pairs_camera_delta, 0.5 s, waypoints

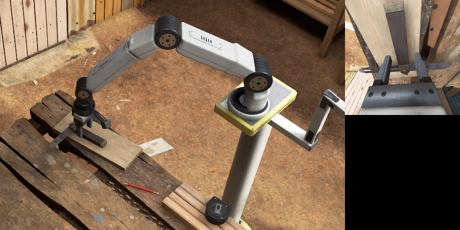R -298 47 1947, -11 69 72, -51 59 -63, 44. Camera 1519, 11 -69 -72

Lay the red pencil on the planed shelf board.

position x=+75 y=+28 z=-71 rotation rx=+0.6 ry=-3.5 rz=-3.5 grip=-8
